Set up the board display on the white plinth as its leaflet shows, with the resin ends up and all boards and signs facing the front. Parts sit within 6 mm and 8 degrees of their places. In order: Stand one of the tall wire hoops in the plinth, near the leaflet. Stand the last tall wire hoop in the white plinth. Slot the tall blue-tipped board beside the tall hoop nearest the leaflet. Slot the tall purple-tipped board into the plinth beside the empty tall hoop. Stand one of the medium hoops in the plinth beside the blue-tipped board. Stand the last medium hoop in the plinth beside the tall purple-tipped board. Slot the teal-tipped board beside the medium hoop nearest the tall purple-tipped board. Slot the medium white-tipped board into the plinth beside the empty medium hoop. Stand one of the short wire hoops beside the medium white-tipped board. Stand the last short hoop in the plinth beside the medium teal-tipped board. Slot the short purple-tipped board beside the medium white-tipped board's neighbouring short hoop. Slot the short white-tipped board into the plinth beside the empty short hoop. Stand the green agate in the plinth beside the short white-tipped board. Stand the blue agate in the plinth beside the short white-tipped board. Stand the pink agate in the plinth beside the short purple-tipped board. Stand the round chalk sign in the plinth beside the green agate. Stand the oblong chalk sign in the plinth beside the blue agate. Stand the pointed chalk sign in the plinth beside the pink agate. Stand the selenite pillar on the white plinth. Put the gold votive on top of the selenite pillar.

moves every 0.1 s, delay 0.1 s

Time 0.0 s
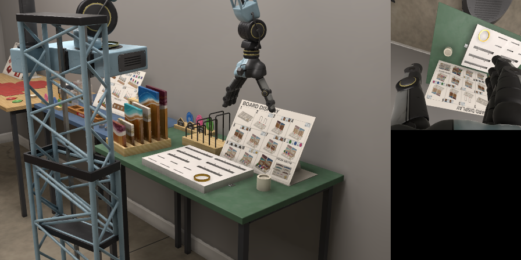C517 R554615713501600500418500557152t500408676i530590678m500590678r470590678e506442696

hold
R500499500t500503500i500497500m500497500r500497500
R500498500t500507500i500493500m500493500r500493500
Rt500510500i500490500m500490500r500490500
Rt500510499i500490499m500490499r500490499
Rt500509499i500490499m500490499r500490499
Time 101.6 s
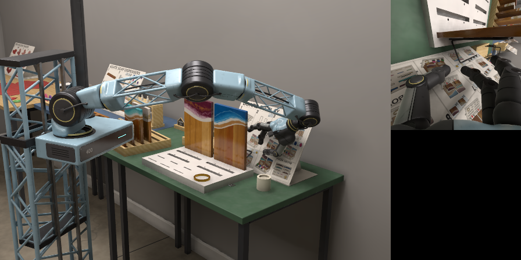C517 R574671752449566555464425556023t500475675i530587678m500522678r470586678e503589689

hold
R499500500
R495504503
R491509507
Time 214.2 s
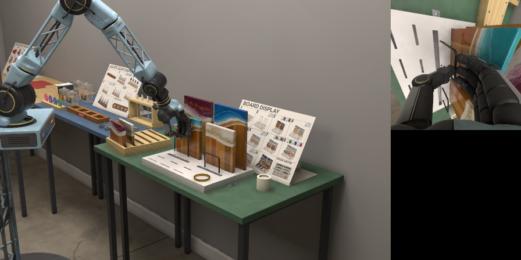C517 R486667785539587531566450556000t500487675i530509678m500510678r470510678e390518738

R498505502501501498500
R498506502
R499506501500500499500
R499505501
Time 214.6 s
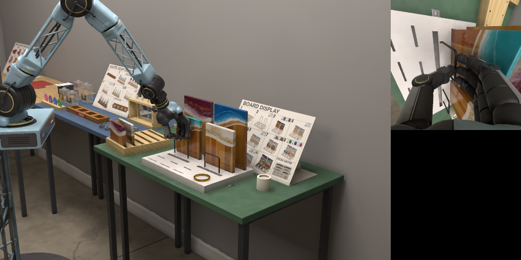C517 R485669785541586531565449555000t500487675i530509678m500510678r470510678e391519735

R499505501
R500505499
R500499500
hold
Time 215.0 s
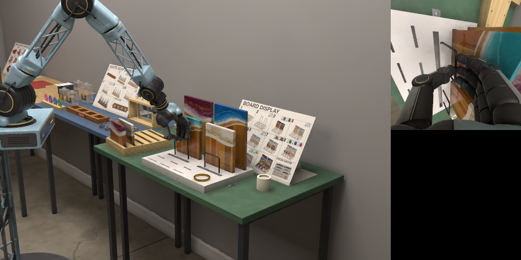C517 R485670786542586531565448556000t500487675i530509678m500510678r470510677e392520734

R500500500
hold
hold
hold
R502495499
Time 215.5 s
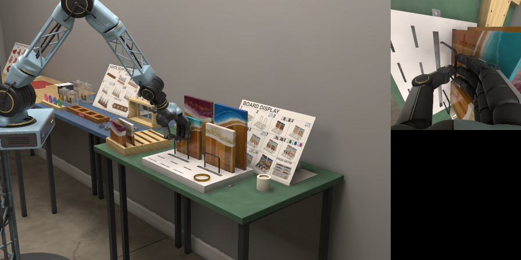C517 R485670786541586531565449556000t500487675i530509678m500510678r470510677e392520734

R503490498
R503490497
R503493497
R503496498
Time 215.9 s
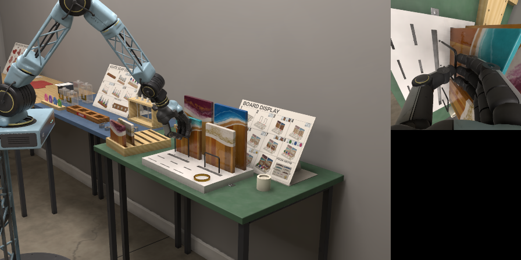C517 R486667785541586531565449556000t500487675i530509678m500510678r470510677e390518735

R502497499
hold
hold
hold
R499501501t500517492
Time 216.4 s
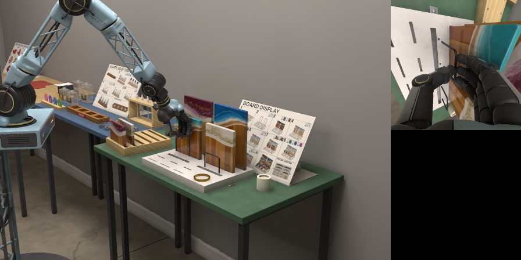C517 R487666784541586531565449556000t500487675i530509678m500510678r470510677e390518736

R498503501501500500500
R498505500
R498505499501500501500
R498505501
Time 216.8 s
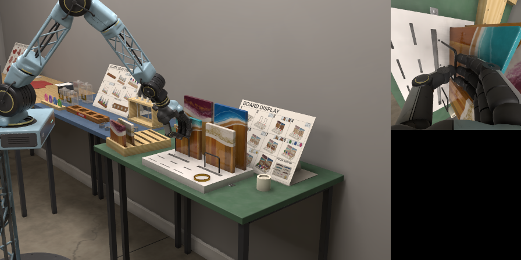C517 R486667784541585531565448555000t500487675i530509678m500510678r470510677e390519734

R498505502501500501500
R498506501
R499505500
R500505499
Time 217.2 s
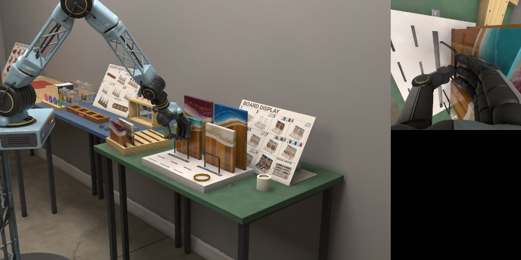C517 R485670785540586532566448555000t500487675i530509678m500510678r470510677e392520733

R500500499
hold
hold
hold
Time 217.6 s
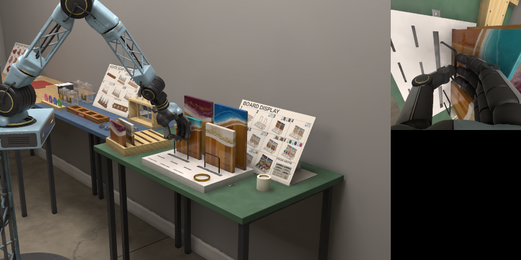C517 R485670785540586532566448555000t500487675i530509678m500510678r470510677e392520732

hold
hold
R502495498
R504491497m500488494
R504491497
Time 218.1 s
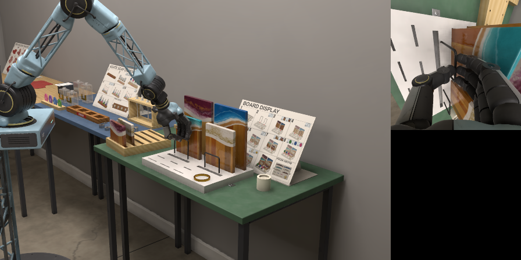C517 R486669784540586532566448555000t500487675i530509678m500510678r470510677e392520732

R503495498
R502497499
R501498499
hold
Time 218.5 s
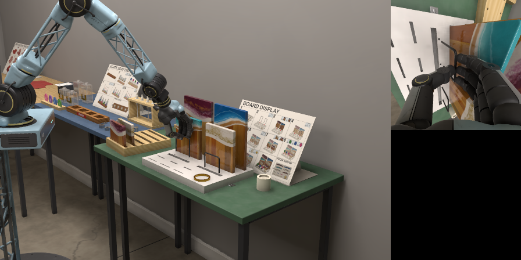C517 R487667784540586532566448555000t500487675i530509678m500510677r470510677e390519733

hold
hold
hold
R499500501499501500500
R498502503498501500500
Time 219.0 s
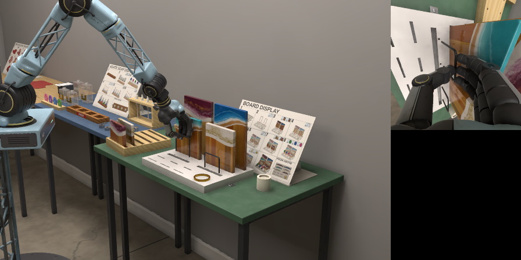C517 R487667783540586532566448555000t500487675i530509678m500510677r470510677e390519733

R496503505497502499500
R496503504497503499500
R496502503496503499500
R496502504496502499500
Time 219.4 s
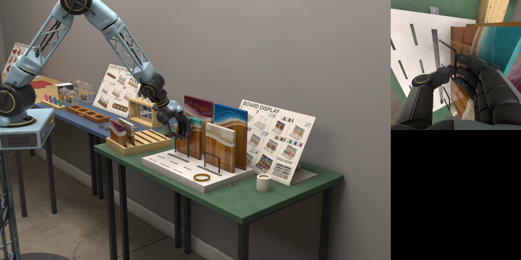C517 R485668785542586528567450554000t500487675i530509678m500510677r470510677e390518739

R497502504497502499500
R498504502
R499505500
R499506500
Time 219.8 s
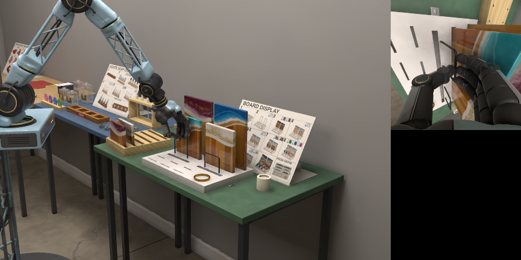C517 R484669786543587524568451555000t500487675i530509678m500510677r470509677e389517745

R500506500
R500506500
R500505500
R499505500
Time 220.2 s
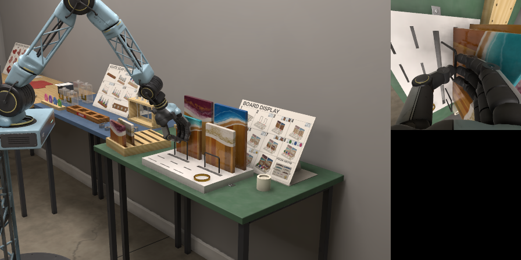C517 R485672786543587524568451555000t500487675i530509678m500510677r470509677e391518744

R500505500
R500506500
R500506500
R499506500
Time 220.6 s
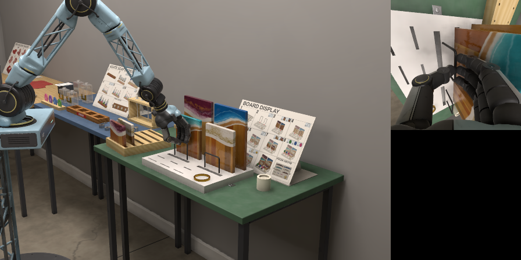C517 R484674786543587524568451555000t500487675i530509678m500510677r470510677e393520743

R500506500
R500505500
hold
R500500500
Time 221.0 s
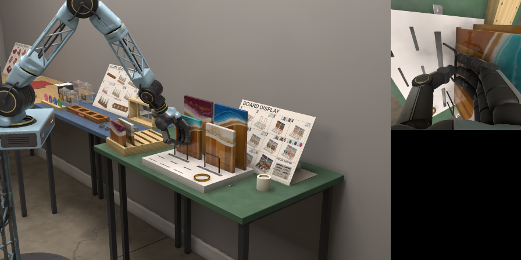C517 R484676786543587524568451555000t500487675i530509678m500510677r470510677e395521742

R500500500
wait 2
R500500500
hold
Rt500510496i500493497m500493497r500494498
R500499500t500502500i500499500m500499500r500499500
Rt500499500i500501500m500501500r500501500
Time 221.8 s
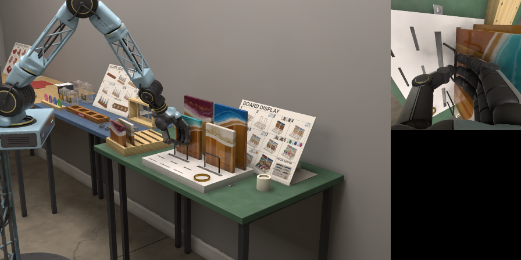C517 R484676786543587524568451555000t500487675i530509678m500510677r470510678e394521742

hold
Rt500500499i500501499m500501499r500501499
Rt500499499
Rt500496500i500504500m500504500r500504500
Rt500493500i500508500m500506501r500506501
Ri500507500r500506501
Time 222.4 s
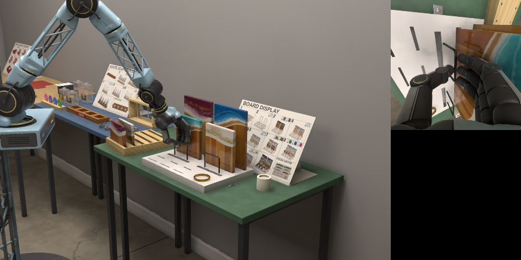C517 R484676786543587524568451555007t500483675i530513678m500513677r470513677e394521742

Rt500497500m500504500
Rm500502500
Rt500501501
R500499500t500499500i500502500m500502500r500502500
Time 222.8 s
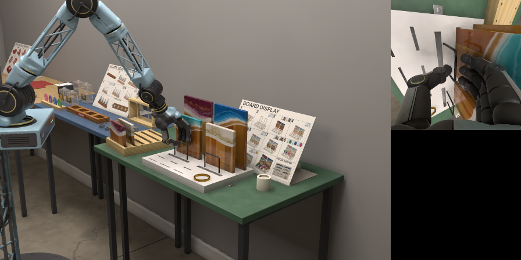C517 R484676786543587524568451555016t500479675i530518678m500518678r470518678e394521742

R497493498t500497500i500504500m500504500r500504500
R493486496m500504500r500504500
R488480496
R484478498
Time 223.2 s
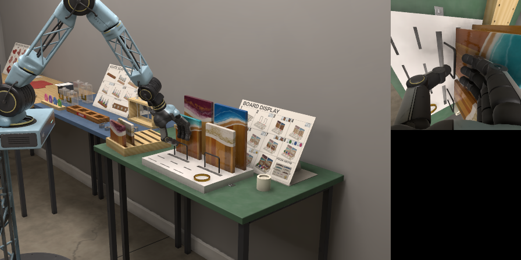C517 R483672785543587524568451555022t500476676i530522678m500522678r470522678e392519742

R478480504499500502500
R473483511499500503500
R465486520499501504500
R460488524499501504500
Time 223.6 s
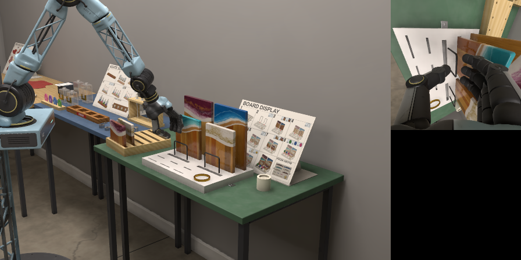C517 R473664788541588523569453555023t500476676i530522678m500522678r470522678e381511747

R455490529499501505500e469484529
R454492530498501506500e469486528
R455494531498501506500e470488527
R454494532498501506500e471490523
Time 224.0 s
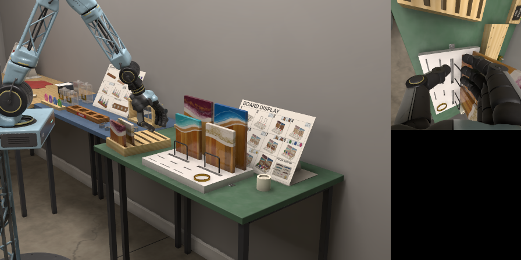C517 R454660800536591521573458554023t500476676i530522678m500522678r470522678e368504758

R455495533498501507500e474492519
R455495532498501507500e476493514
R455496533499501506500e479494509
R455496533499501506500e480495509
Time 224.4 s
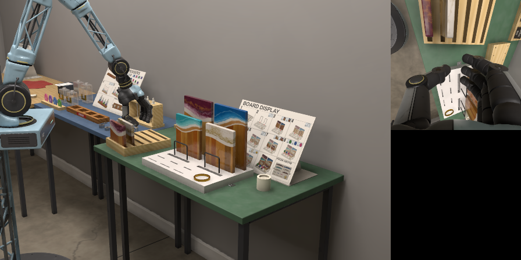C517 R435658814528594519577466554023t500476676i530522678m500522678r470522678e357501766

R456497532499501506500e482496511
R457498532499500505500e483497511
R461500528499500505500
R468502523499500504500
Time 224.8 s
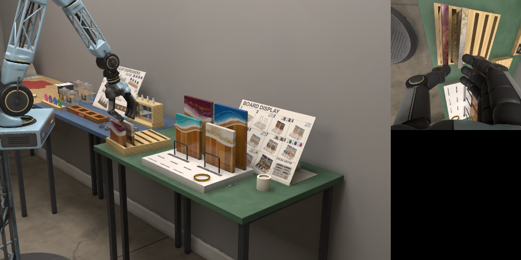C517 R416657827522596517580472554023t500476676i530522678m500522678r470522678e348499771

R477505518
R483508512
R491508507
R496506502
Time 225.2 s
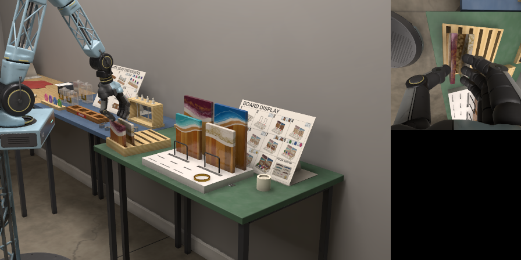C517 R407659834519597517581475554023t500476676i530522678m500522678r470522678e345499775

R499504500
hold
hold
hold
R500507501
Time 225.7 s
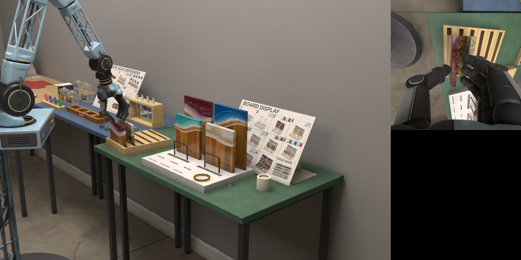C517 R406661834519597517581475554023t500476676i530522678m500522678r470522678e346499776

R499515501501501500500
R500518501
R500516500
R499511500
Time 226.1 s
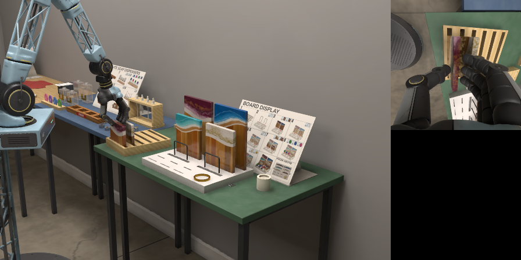C517 R406666835519597517581475553023t500476676i530522678m500522678r470522678e350501780

R499507500
R500503500
hold
hold
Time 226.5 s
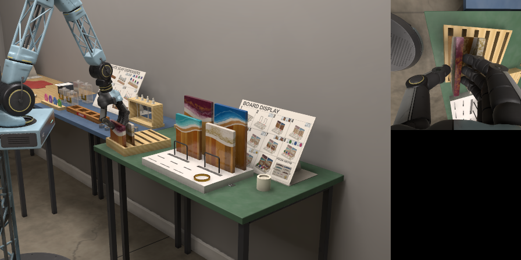C517 R406669835519597517581475553023t500476676i530522678m500522678r470522678e352502782

R500500500
Rt500501500i500498500m500499500r500498500
R501501500t500504500i500495500m500496500r500495500
R501502500
R501501500t500504500i500495500m500495500r500495500
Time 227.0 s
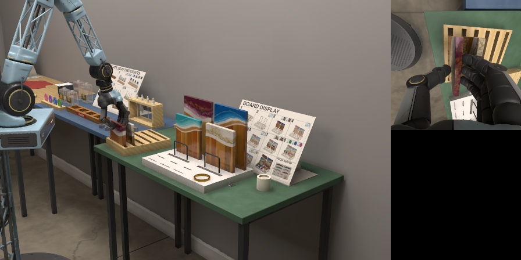C517 R406670835519597517581474553020t500478676i530519678m500520678r470519678e352503782

Rt500504500i500495500m500495500r500495500
Rt500504500i500495500m500495500r500495500
Rt500499500i500499500m500495500r500500499
Rt500504499i500498499m500499500r500497499
Rt500512495i500494497m500495497r500494497
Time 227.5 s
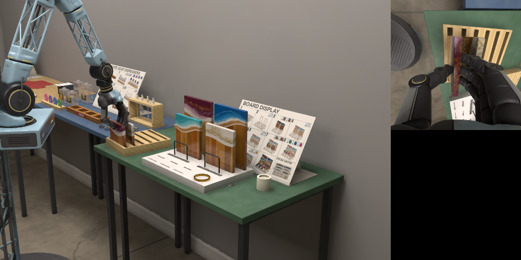C517 R406670835519597517581474553013t500479676i530516679m500515679r470516678e352503783

Rt500520492i500490496m500492496r500489496
Rt500521491i500489496m500490496r500489496
R500498500r500489496
R500491500
R500482500
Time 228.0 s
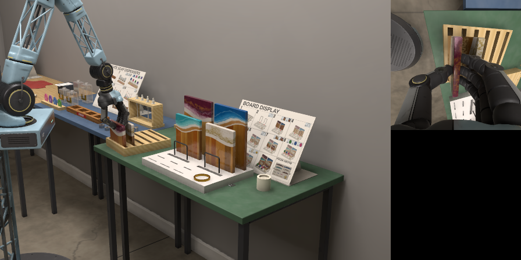C517 R406669835519597517581475553010t500482675i530515678m500515678r470515678e352503783

R500475499
R501472499
R503475496
R506480492
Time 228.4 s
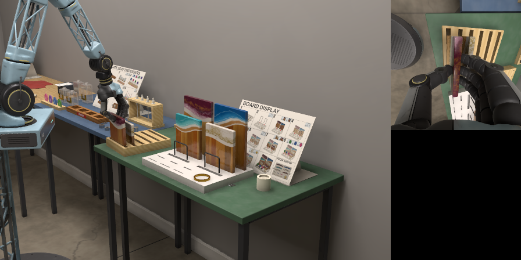C517 R407659835519597517581474553010t500482675i530515678m500515678r470515678e346499776

R511487484
R517491476500499500500
R523495467
R528497461500499501500
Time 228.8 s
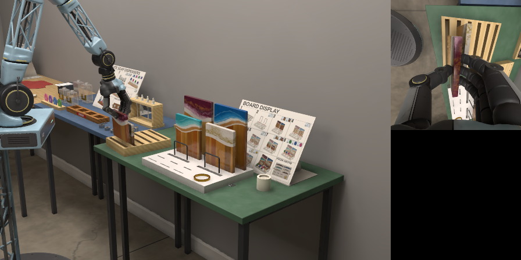C517 R412654827519597518581474553010t500482675i530515678m500515678r470515678e343497769

R532498458
R535499457499499500500
R537499458
R539499459500499500500
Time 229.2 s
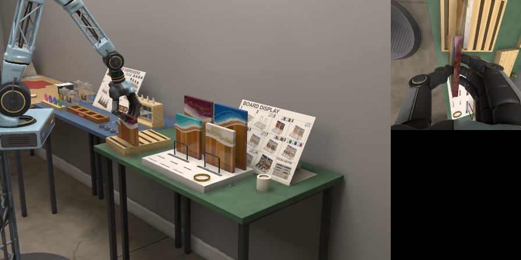C517 R426654809518597517580475555010t500482675i530515678m500515678r470514678e348498763

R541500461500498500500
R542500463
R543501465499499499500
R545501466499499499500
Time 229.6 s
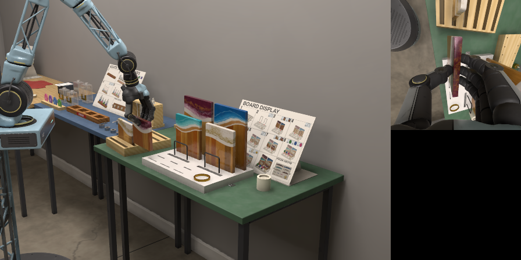C517 R443654793518597518579475556010t500482675i530515678m500515678r470514678e357500757

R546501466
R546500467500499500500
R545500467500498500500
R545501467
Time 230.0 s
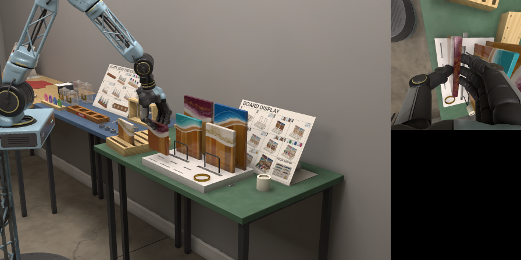C517 R462654779517597518578476558010t500482675i530515678m500515678r470514678e369505751

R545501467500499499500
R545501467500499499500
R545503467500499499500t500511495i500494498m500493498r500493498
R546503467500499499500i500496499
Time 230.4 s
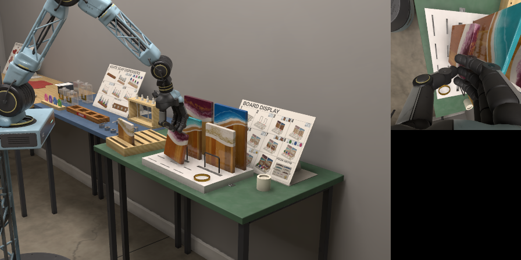C517 R481655765517597518576476560000t500493671i530505674m500511676r470505674e381511744

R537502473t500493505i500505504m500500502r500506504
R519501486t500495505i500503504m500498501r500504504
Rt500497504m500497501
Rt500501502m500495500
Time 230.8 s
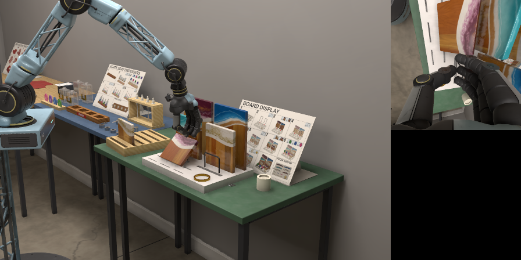C517 R494656756517597518576476560000t500489675i530507678m500511678r470507677e390518739

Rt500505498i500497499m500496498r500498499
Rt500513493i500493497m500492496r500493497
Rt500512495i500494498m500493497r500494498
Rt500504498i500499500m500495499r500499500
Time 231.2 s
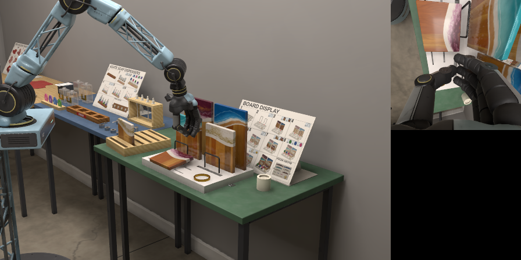C517 R493655756517597518576475560000t500492674i530502676m500511678r470503676e390518739

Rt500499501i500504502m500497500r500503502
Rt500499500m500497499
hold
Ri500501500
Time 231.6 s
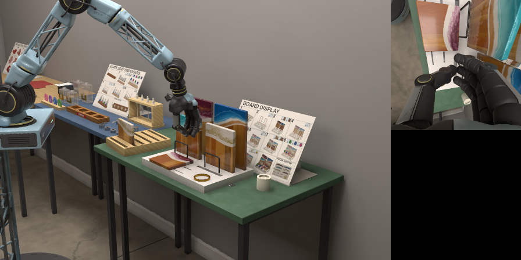C517 R493655756517597518576475560000t500491675i530505678m500511679r470504677e390518739

R497502503500498500500m500497499
R494503506499496500500
R493504507499492500500
R493504508498488500500
R493505507497485501500
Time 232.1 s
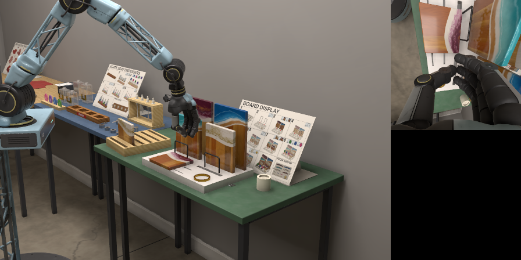C517 R491656758516597518572476565000t500490675i530505677m500511679r470505677e390518739

R493504508497483501500
R493504507497482500500t500502500m500497499
R493504507497482500500
R493504507497482500500
